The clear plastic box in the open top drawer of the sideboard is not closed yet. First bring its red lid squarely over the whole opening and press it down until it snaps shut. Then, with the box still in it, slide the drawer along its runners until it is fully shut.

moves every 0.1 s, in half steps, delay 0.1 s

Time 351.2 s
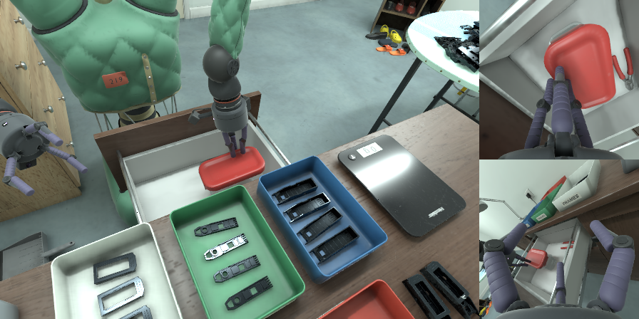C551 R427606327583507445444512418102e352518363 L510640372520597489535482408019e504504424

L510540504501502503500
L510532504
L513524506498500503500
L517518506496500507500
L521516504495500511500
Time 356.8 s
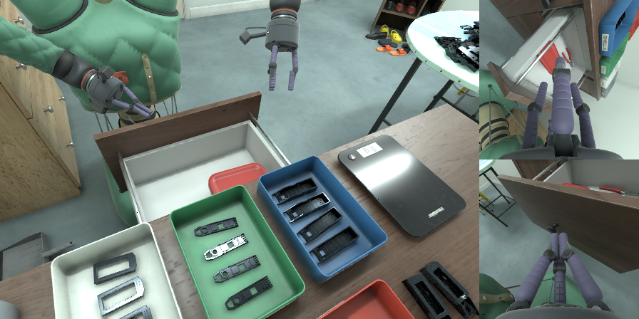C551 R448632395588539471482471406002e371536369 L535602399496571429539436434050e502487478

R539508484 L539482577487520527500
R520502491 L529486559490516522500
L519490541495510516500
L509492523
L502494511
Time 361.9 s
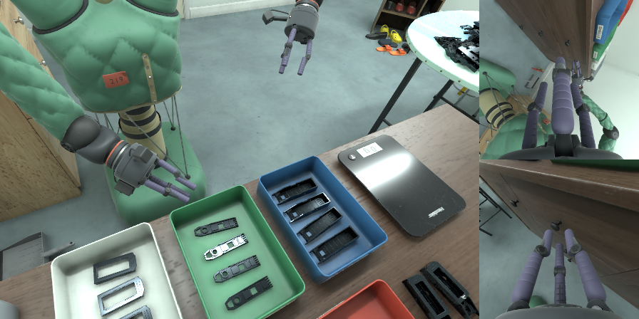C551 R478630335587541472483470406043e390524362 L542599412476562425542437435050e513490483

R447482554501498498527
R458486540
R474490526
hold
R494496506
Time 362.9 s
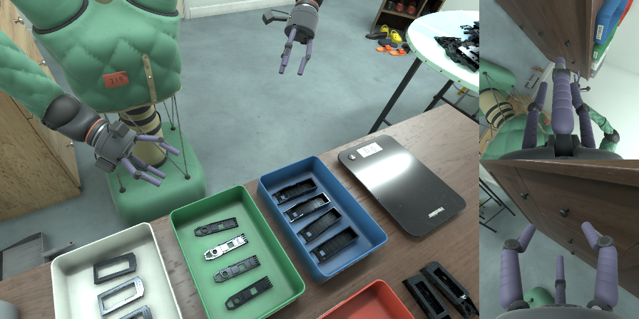C551 R469627344587541473484471406080e384520363 L542599412476562425542437435050e513490483

hold
hold
hold
hold
hold
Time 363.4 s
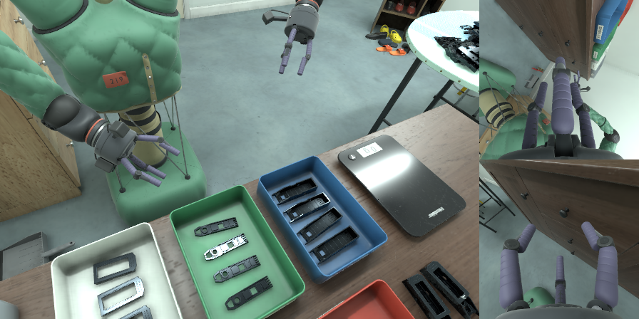C551 R469627344587541473484471406080e384520363 L542599412476562425542437435050e513490483

done
